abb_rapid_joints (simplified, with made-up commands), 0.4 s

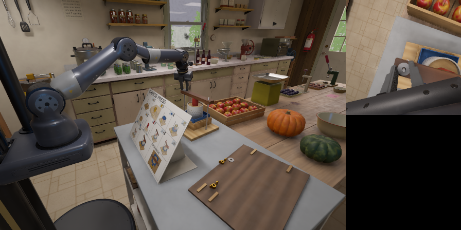R joints -9 69 25 9 69 150, 774 151 228, 26 20 -94, 60 -80 0, 25. Torso joints 577. Base. Camera 201 -735 541, 43 79 -43, 88 -48 -1
MoveAbsJ [-9.2,68.8,24.9,9.4,69.3,150.4], v10, fine, tool0;
g_MoveTo 24.9;
Set_torso [577.1];
Set_base [0.0,0.0,0.0];

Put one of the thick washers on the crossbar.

MoveAbsJ [-9.3,69.0,24.6,9.4,69.5,150.4], v10, fine, tool0;
g_MoveTo 39.9;
Set_base [0.0,-0.2,0.0];
